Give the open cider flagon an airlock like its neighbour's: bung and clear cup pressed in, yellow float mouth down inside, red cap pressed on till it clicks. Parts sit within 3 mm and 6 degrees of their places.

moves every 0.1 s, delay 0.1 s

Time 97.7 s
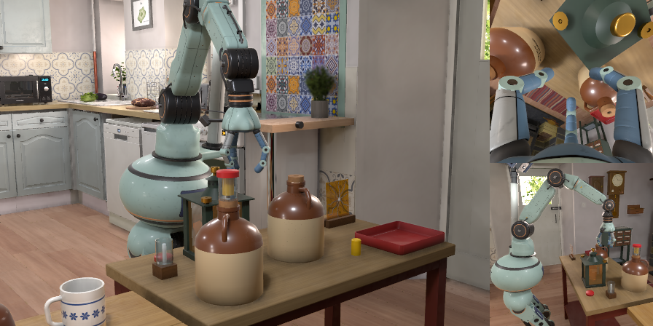C510 R494562604500600500565500576062t500461646i534520646m466519646e471459678

R456512477500506500500
R456518481499506501500
R457524484499506501500
R461529487500506500500
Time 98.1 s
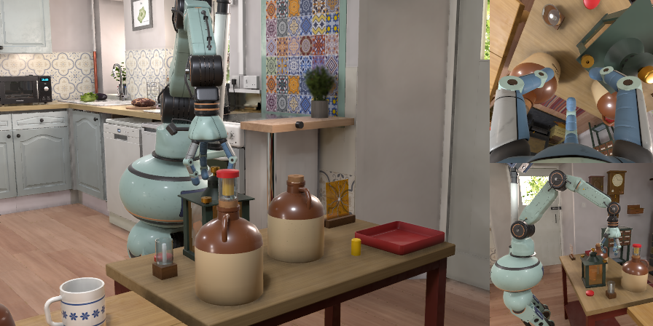C510 R474567594500600500572500570062t500461646i534520646m466519646e464464670

R464533491500505500500
R467536495499504501500
R472536498499503501500
R479530499500502500500
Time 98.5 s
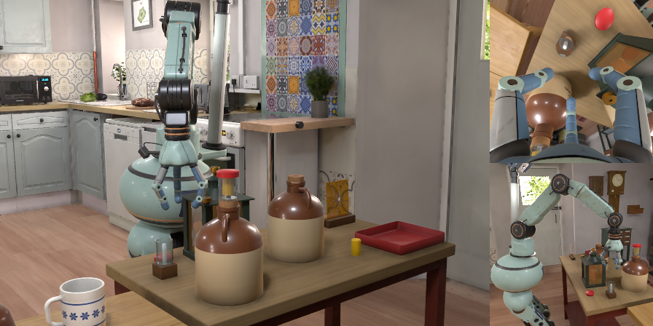C510 R456584590500600500577500564062t500461646i534520646m466519646e456472660

R484525500500501500500
R489517500
R493511501
R497505501
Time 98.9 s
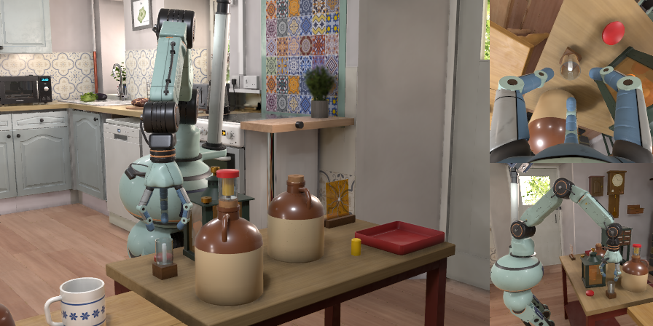C510 R450593590500600501578499562062t500461646i534520646m466519646e454476657

hold
hold
R500500500
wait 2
R501509500t500504500i496498500m504498500
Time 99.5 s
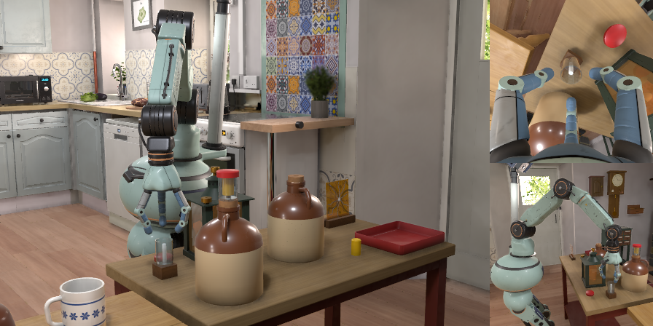C510 R449594590500600500578500563062t500461646i534520646m466519646e454476657

R501517500
R500518499t500504500
R500515499t500504500i497498500m504498500
R500512500t500504501i497498501
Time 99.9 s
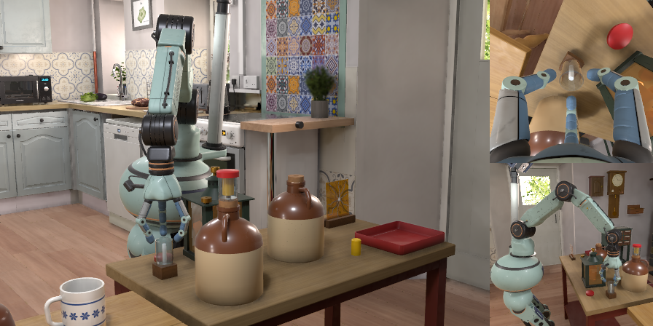C510 R449601590500600500578500562054t500465646i530518646m470517646e454480655

R500507500t500504501i497498501m503498501
Rt500504500i496498500m503498500
Rt500506500i495497500m504498501
Rt500506500i495497500m504498500
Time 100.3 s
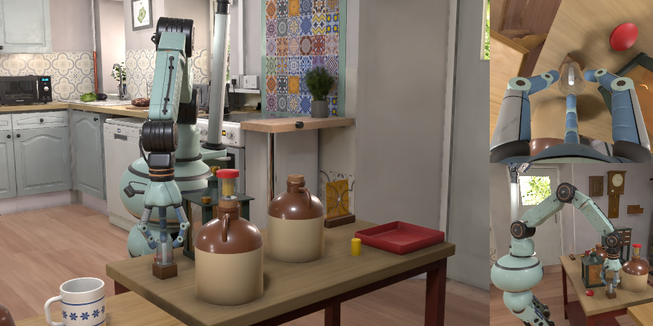C510 R449603590500600500578500563045t500471647i527516647m474515647e454482653

Rt500505500i496497500m504498500
Rt500500499i500499500m505497500
Rt500504498i495497498m504497498
Rt500509497i490494496m509495496
Rt500512496i486492494m511493494
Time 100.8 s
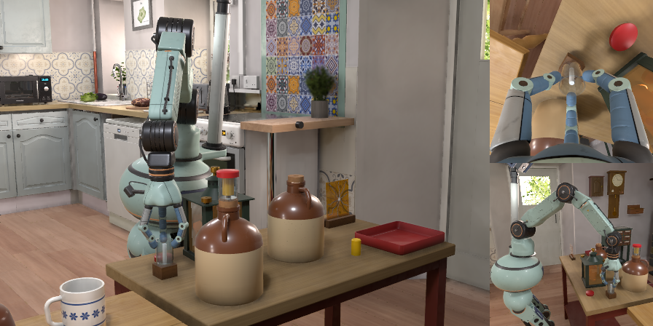C510 R449603590500600500578500563039t500473647i525514647m477513647e454482653

Rt500509497i489494496m509495496
hold
Ri489493496
R500495500m510494496
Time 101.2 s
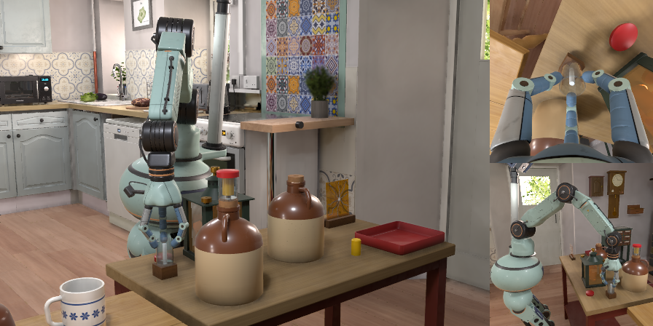C510 R449603590500600500578500563037t500475646i524514647m477513646e454482653

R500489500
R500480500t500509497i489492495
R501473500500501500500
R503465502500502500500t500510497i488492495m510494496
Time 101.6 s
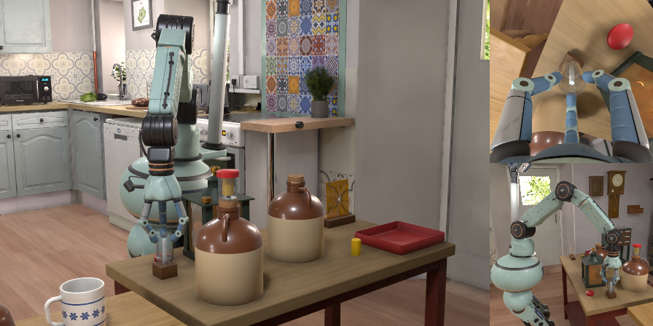C510 R449598590500600500578500563037t500475647i523514647m477513646e454479655

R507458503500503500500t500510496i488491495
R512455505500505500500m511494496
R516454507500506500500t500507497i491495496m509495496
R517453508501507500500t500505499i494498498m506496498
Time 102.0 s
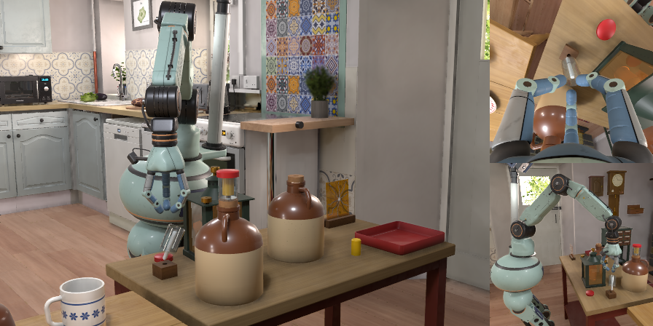C510 R452581591500600500581500558016t500484643i514507643m486508643e455469663

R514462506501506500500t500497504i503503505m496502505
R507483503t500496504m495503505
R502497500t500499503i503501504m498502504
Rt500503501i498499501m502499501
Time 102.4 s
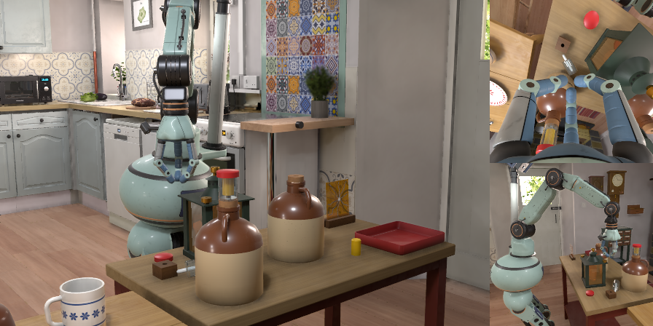C510 R458566594500600500585500552017t500483646i514508646m486508646e457462671

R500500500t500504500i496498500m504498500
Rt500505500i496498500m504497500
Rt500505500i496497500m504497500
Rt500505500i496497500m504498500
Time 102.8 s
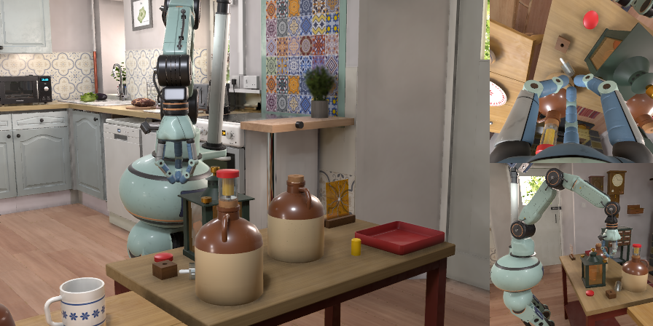C510 R458566594500600500585500552009t500488646i511506647m489507646e457462670

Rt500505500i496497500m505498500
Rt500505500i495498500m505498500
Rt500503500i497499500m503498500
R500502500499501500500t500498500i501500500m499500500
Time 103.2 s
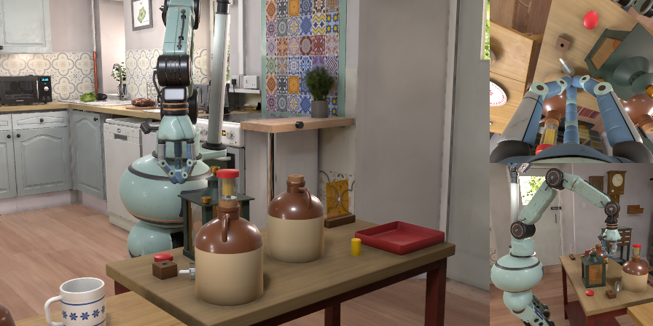C510 R458566594500600500585500552000t500493647i507504648m493505647e457462670

R499506498499502499500t500485500i512506500m488506500
R499511497498503497500t500474499i522512499m478512499
R499517495497505496500t500474499i523513499m477513499
R499522494497507495500
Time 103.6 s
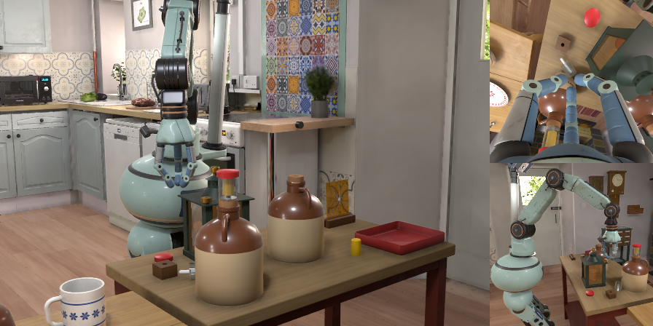C510 R458568593502600498587499550024t500479648i517509648m483510648e457463670

R499527493496508493500
R498532491495509492500
R498536490495510490500i501501500
R500538490495511489500
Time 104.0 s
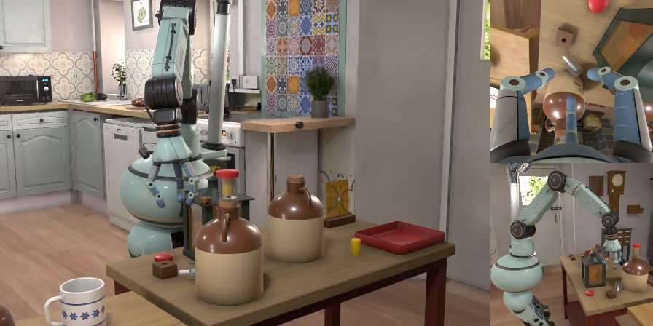C510 R458580590511599492592493539058t500462647i532518647m468518647e454467665

R500538491496511490500
R500537492496511490500
R501533493496510491500
R502527495497508492500
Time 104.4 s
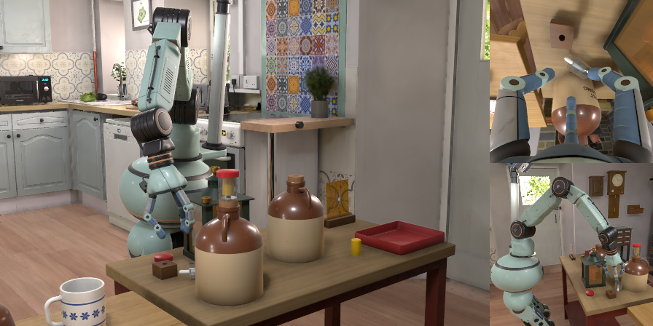C510 R458597585525595483595480524059t500462647i532519647m467519647e451476657

R503522496498507493500
R503516498498505495500
R502511499499503497500
R501506499
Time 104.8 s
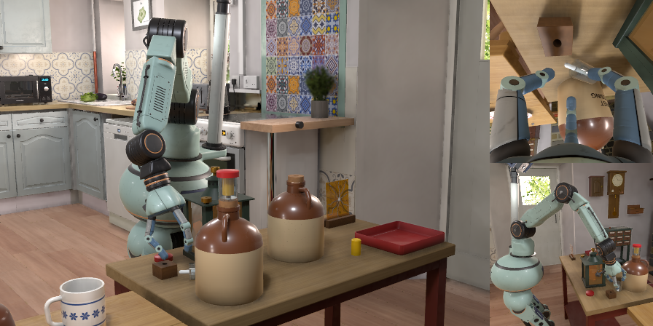C510 R459607583532592477595471515059t500462647i532519647m467519647e449482653

R501502499499501499500
hold
R500500501500500500500
hold
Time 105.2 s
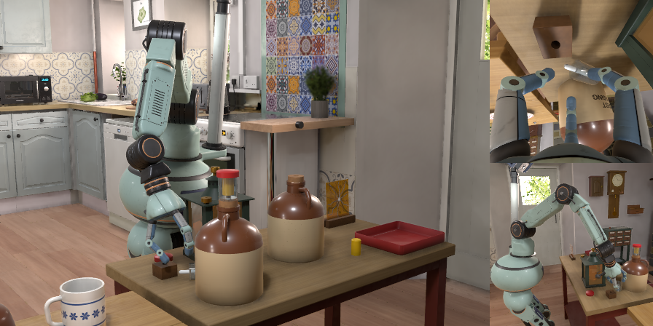C510 R459608583533591475594470514059t500462647i532519647m467519647e448483652

R500500500t500502500i502501500m498501500
Rt500523500
Rt500529497
Rt500537483
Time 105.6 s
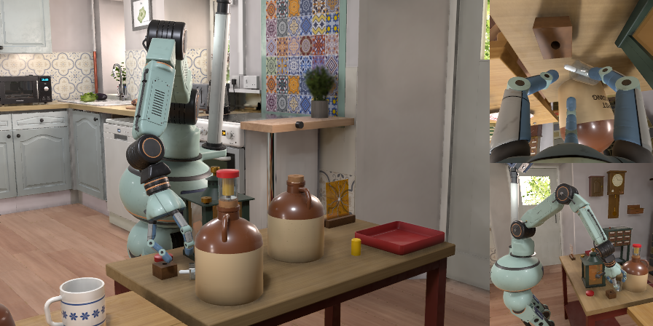C510 R459608583533591476594470514052t500476647i534519647m466519647e448483652

Rt500538470
Rt500532469
Rt500522475
Rt500511485
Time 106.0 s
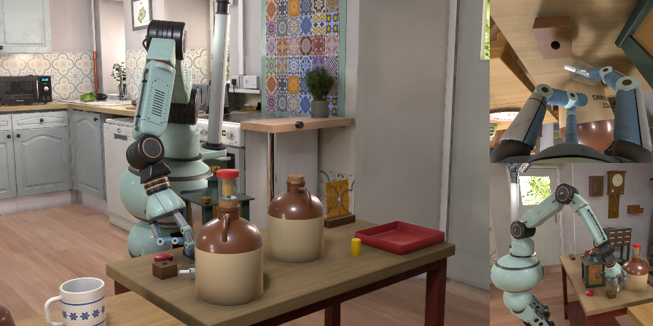C510 R459608583533591476594470514051t500521615i534520647m466520647e448483652

Rt500504490
hold
Rt500500497
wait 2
R504508501t500498501
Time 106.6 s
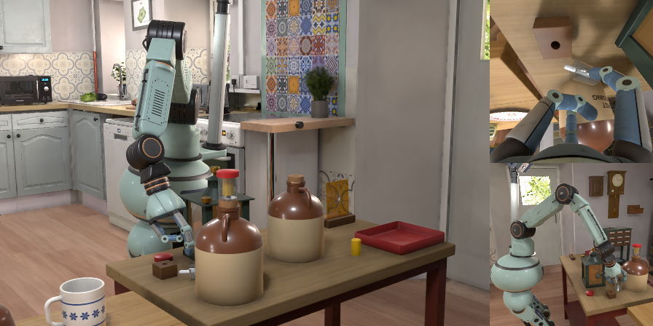C510 R459608583533591476594470514056t500528602i534520647m466520647e448483652

R508515502
R507519500t500499500
R504520497t500500499
R502517497t500500498
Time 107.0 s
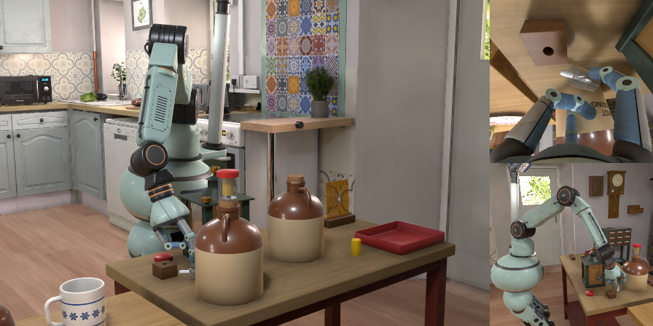C510 R462614583533591476594470514054t500527602i534520647m466520647e450487650

R500511497
R500505498t500500498
Rt500500498
hold
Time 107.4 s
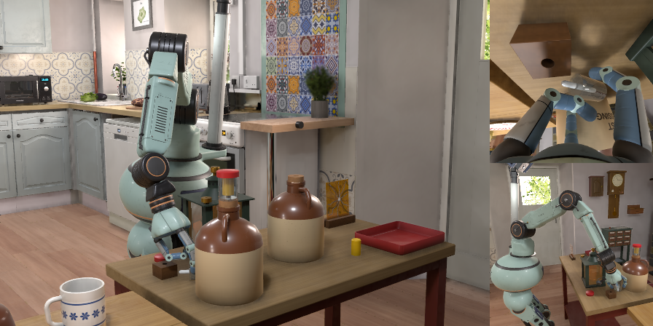C510 R462619582533591476594470514055t500527599i534520647m466520647e450491648

Rt500501500
Rt500501501i496498500m504498500
Rt500501502i497499501m503499501
Rt500501503i497499501m503499501
Ri497498501m503498501
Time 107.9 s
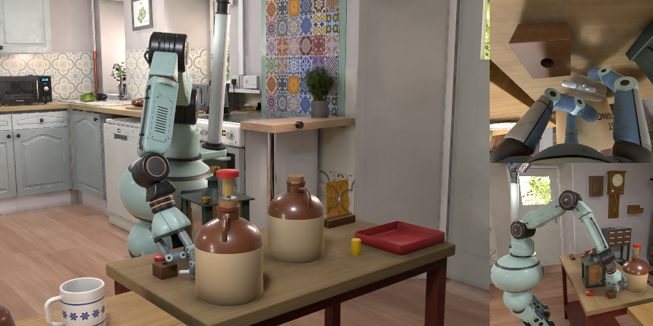C510 R462619582533591476594470514052t500528600i532519647m468519647e450491648

hold
Ri497498501m503498501
Ri497498501m503498501
hold
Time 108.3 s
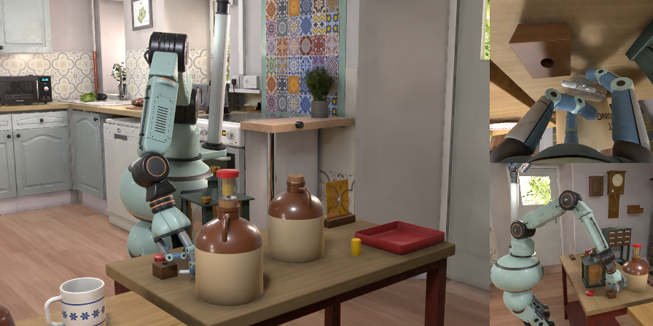C510 R462619582533591476594470514047t500529602i529517648m471517648e450491648

Ri496498500m503498500
Ri496498500m503498500
Ri496498500
Ri496498500
Ri495498499m503499500
hold
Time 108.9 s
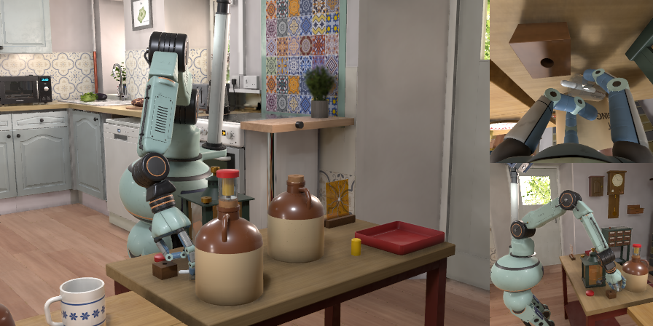C510 R462619582533591476594470514045t500529602i526515650m472515649e450491648

R500498501i496498499m504499500
R500494502
R500490502
R500488503
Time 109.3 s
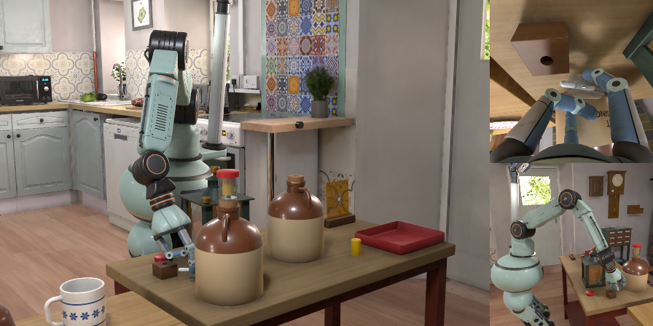C510 R462617583533591476594470514044t500529602i526514649m472515650e450490648

R500489503
R500493502
R500496501
hold
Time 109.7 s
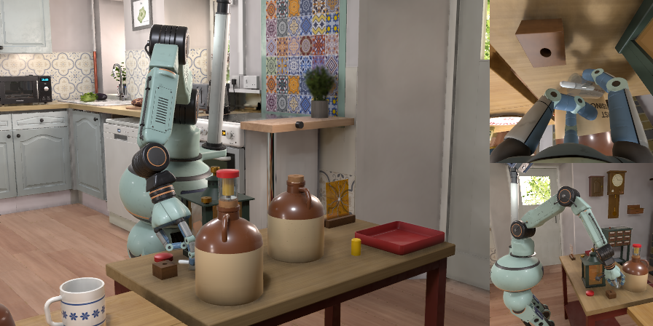C510 R462613584533591475594470514044t500529602i526514649m472515650e450487650

hold
hold
R497495500501499500500
R494490499502498501500
R490483499502497502500
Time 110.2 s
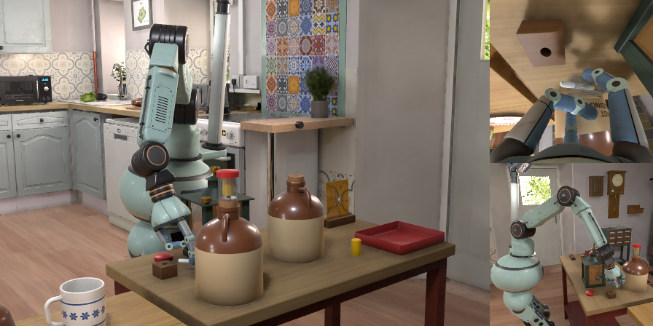C510 R462612584533591476594470514044t500529602i526514649m472515650e450486651

R488476500503495502500
R485468501504493503500
R483463502504492503500
R482457505505491503500
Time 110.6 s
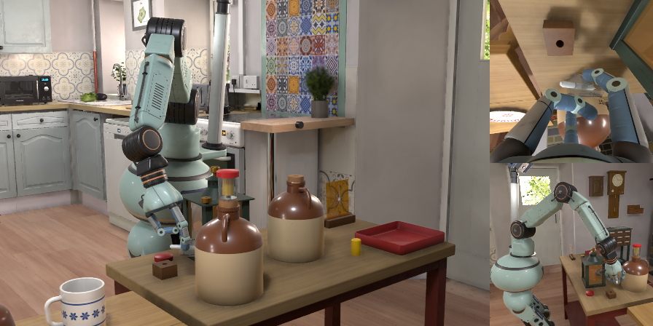C510 R457602584531593483594472520044t500529602i526514649m472515650e448481654

R484455509506491504500
R486453512506490504500
R490455516505490503500
R494455519505490503500
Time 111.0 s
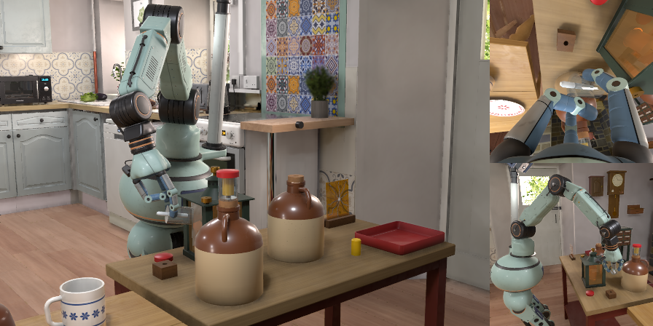C510 R449582588528596494592475531044t500529602i526514649m472515650e446471661

R497455523506490503500
R502459526506490502500
R507461529505490502500
R512464532505490502500
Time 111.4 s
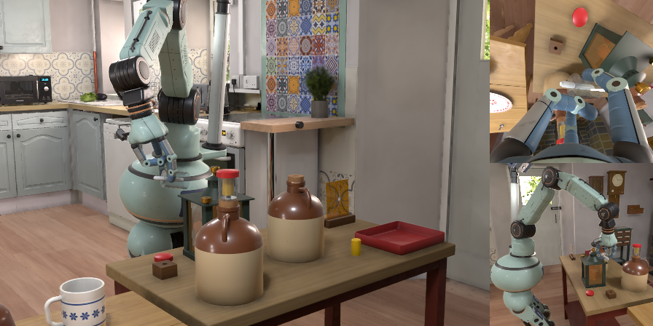C510 R448563598524597505587476542044t500529602i526514649m472515650e447461671

R517467535506489502500
R523474536506489502500
R528481536505490502500
R534489536504491502500
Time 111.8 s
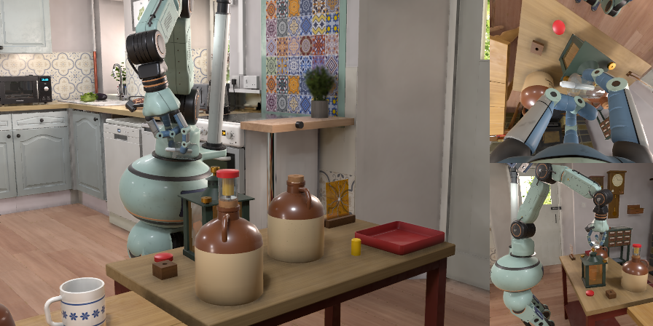C510 R454549613519597515581476554044t500529602i526514649m472515650e452453683

R537496534504491502500
R538503532504492501500
R540509530503492501500
R539515527502493501500
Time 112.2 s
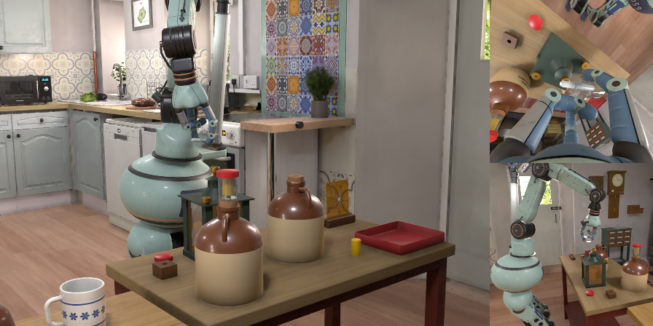C510 R472547630512597523573476564044t500529602i526514649m472515650e460447694

R539519526502494501500
R537523524502495500500
R536526523501496500500
R534529522501496500500
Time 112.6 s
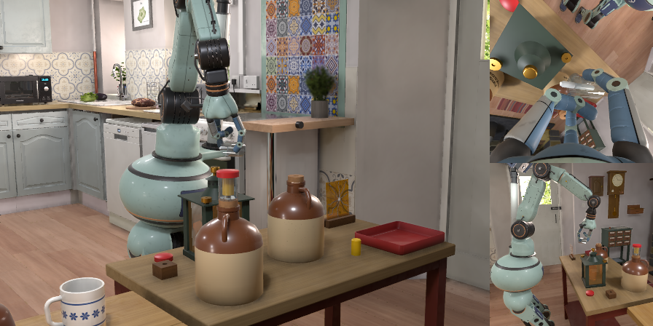C510 R487555640509596526568475569044t500529602i526514649m472515650e464448695

R532531521501497499500
R530533520500498499500
R527535520499498499500
R523538521
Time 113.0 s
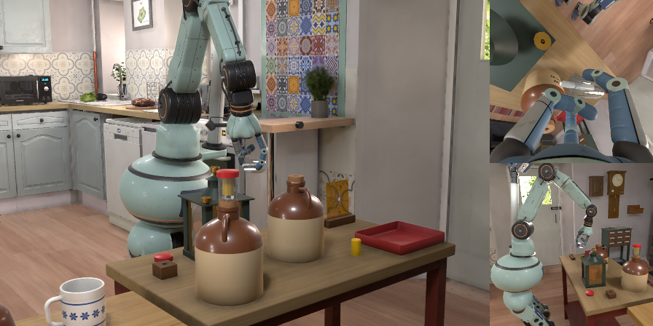C510 R502569650507596527565475572044t500529602i526514649m472515650e471451692

R521540521500500498500
R517542519499501498500
R513544517499502498500
R509542515499503497500
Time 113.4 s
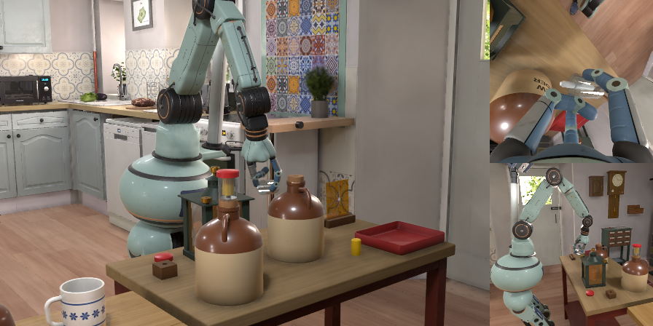C510 R512590660509596526564475573044t500529602i526514649m472515650e482459685

R505539511499503497500
R502534508499503498500
R501529506499503498500
R500520503500503498500
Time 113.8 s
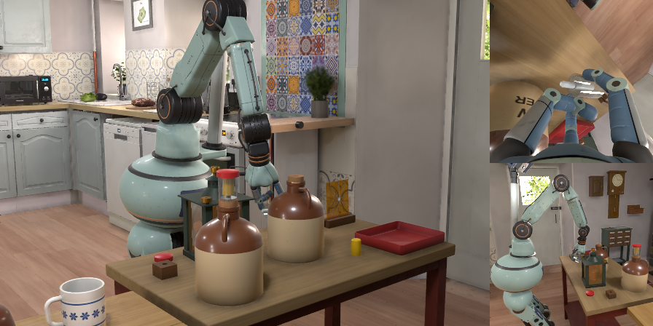C510 R514606664513596525566473570044t500529602i526514649m472515650e488467678

R499513501
R499506500499501499500
hold
R500500501
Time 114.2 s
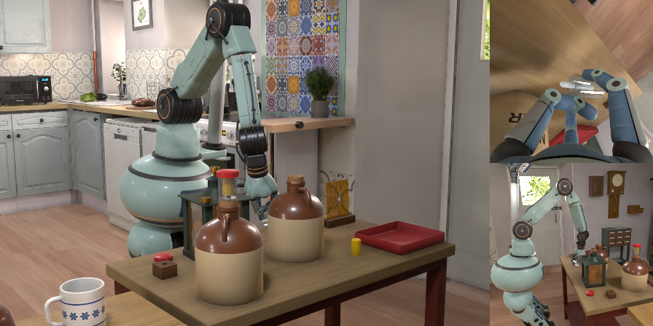C510 R514611665515596524568472568044t500529602i526513649m472515650e489470676

hold
R500500500
hold
R500500500
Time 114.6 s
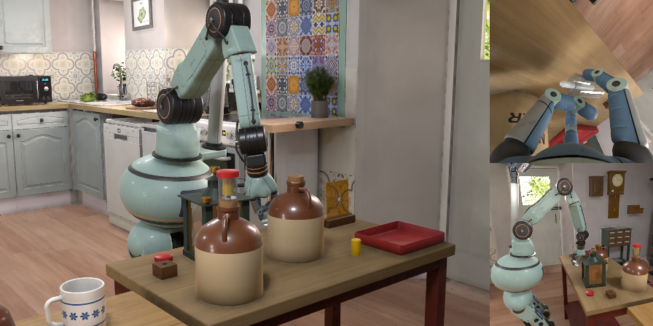C510 R514611665515596524567472568044t500529602i526513649m472515650e489470676

R500505500
R500509500
R500512500
R500512500
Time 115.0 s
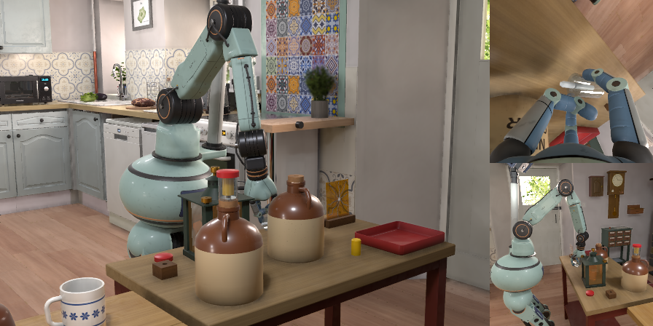C510 R514614665515596524567472568044t500529602i526513649m472515650e490471675

R500510500
R500508500
R500505500
hold
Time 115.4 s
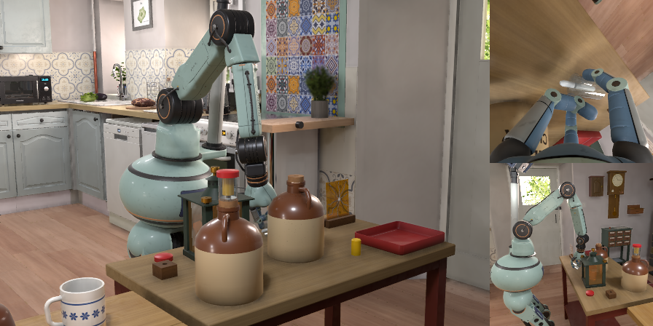C510 R514618665515596524568472568044t500529602i526513649m472515650e492475672

hold
hold
Ri504502500m496503500
hold
Ri504502500m496502500
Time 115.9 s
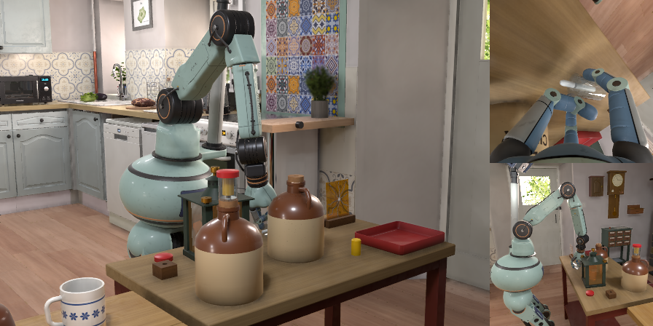C510 R514618665515596524567472568047t500529602i528514649m470516650e492475672

Ri503502499m497501499
Ri502502499m497502499
Ri502503499
Ri502502499m498502499
Ri502502499m498502499
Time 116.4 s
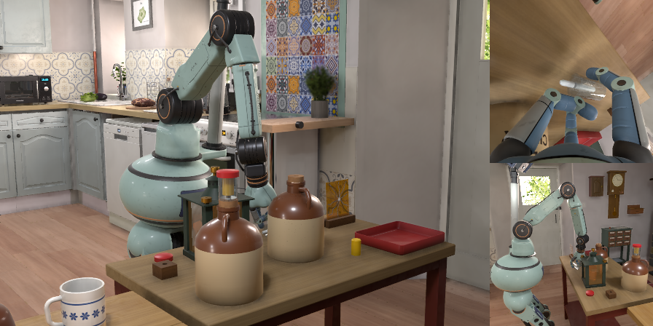C510 R514618665515596524567472568053t500529602i532518648m466519649e492475672

Ri502502499
Rm499501499
Ri501501499m500500499
Rm501500499
R500500501499500501500t500499500
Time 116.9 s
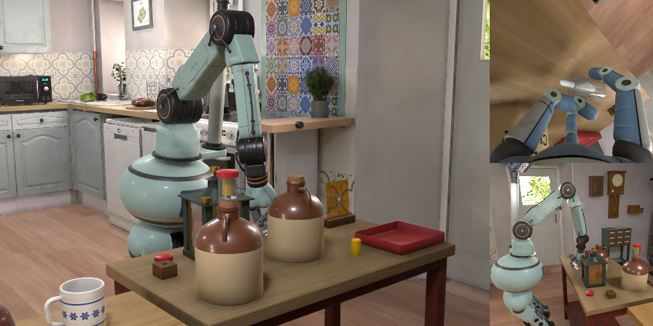C510 R514618665515596524567472568056t500529602i534520647m465520648e492475672

R503498504495499505500
R506497507490499508500m501499499
R507497508487499510500
R505497507487499510500
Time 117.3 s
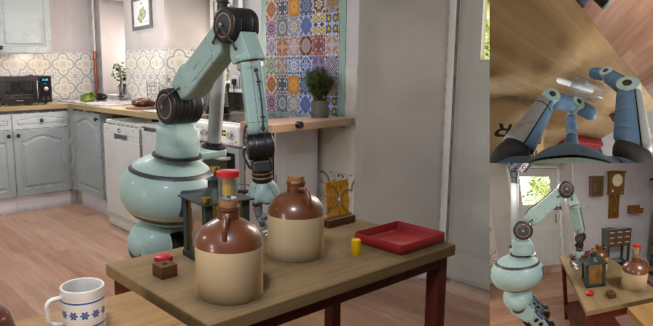C510 R516617667504599511569489572055t500528602i534520647m466520647e496472679

R505497505488499509500t500500499
R505498505489499509500
R505499505489499509500
R505499505487499510500
